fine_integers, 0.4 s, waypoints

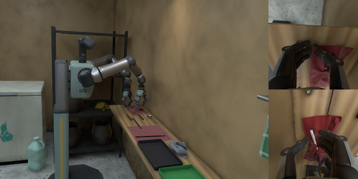R 589 16 77, 5 0 -100, -98 -19 -5, 29, tips 0 -24 145, 23 23 147, 0 23 146, -23 23 147. L 506 198 18, 1 0 -100, 100 -2 1, 17, tips 0 18 144, 23 -17 146, 0 -17 146, -23 -17 146. Base. Camera -90 -1903 691, 29 93 -23, 96 -29 6
58910,1603,7658,-24030,19753,-598,2928,0,-2425,14497,2303,2280,14653,0,2273,14646,-2303,2256,14669,50569,19797,1808,22367,21909,90,1666,0,1752,14440,2303,-1687,14628,0,-1684,14643,-2303,-1697,14643,0,0,0

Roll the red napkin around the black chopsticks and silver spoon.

58922,1618,7658,-24015,19767,-609,2942,0,-2381,14491,2303,2236,14646,0,2262,14640,-2303,2206,14662,50634,19859,1674,22385,21937,47,1397,0,1604,14558,2303,-1475,14688,0,-1407,14700,-2303,-1428,14703,5,1,1
